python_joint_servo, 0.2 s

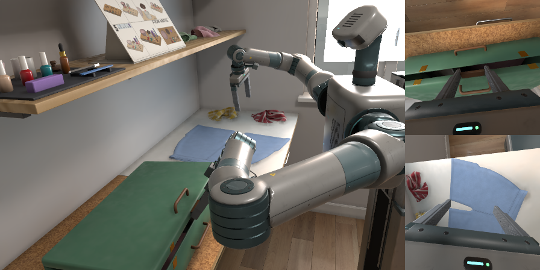R joints 150 86 -132 113 -90 116 -131, 396 -606 280, -11 -23 -97, 41 88 -26, 128. L joints 91 40 -97 137 54 -83 87, 548 126 156, 51 -11 -85, 22 98 0, 70. Torso joints 691. Base. Camera 418 945 738, 12 -92 -38, -99 -10 -7
right.servo_j([2.615, 1.498, -2.311, 1.978, -1.567, 2.021, -2.290])
right.gripper.move(0.128)
left.servo_j([1.587, 0.706, -1.690, 2.385, 0.945, -1.443, 1.519])
left.gripper.move(0.070)
torso.move(0.691)
base.move(0.000, 0.000, 0.000)

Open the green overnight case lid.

right.servo_j([2.616, 1.499, -2.311, 1.979, -1.568, 2.022, -2.290])
left.servo_j([1.601, 0.704, -1.680, 2.394, 0.948, -1.459, 1.533])
left.gripper.move(0.064)
